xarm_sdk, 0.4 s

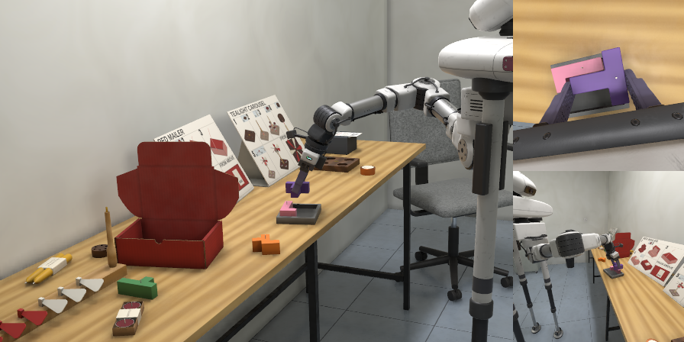R 691 265 92, 32 27 -91, 64 -77 -1, 70. Base. Camera -802 1535 639, 78 -58 -25, -61 -79 -5
arm.set_servo_cartesian([691.4, 265.4, 92.3, -179.5, -24.6, 39.4])
arm.set_gripper_position(544)
base.move(0.0, 0.0, 0.0)

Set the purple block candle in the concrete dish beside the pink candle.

arm.set_servo_cartesian([689.4, 267.6, 81.7, -179.3, -24.7, 39.3])
arm.set_gripper_position(498)
base.move(0.0, 0.1, 0.0)
